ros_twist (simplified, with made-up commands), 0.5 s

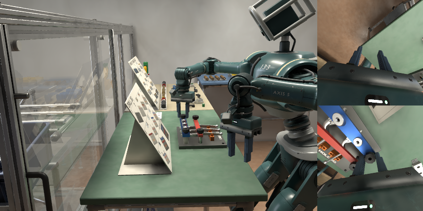R 426 -217 84, 0 0 -100, 92 -40 0, 31. L 297 402 134, 0 0 -100, 63 -78 0, 46. Base. Camera 505 1224 493, 3 -97 -24, -100 -2 -4

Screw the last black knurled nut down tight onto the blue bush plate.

right_twist: {linear: {x: 0.002, y: 0.000, z: 0.000}, angular: {x: -0.01, y: 0.01, z: -2.21}}
right_gripper: {position: 0.000}
left_twist: {linear: {x: 0.000, y: 0.000, z: 0.000}, angular: {x: 0.00, y: 0.00, z: 0.00}}
left_gripper: {position: 0.046}
cmd_vel: {linear: {x: 0.000, y: 0.000}, angular: {z: 0.000}}
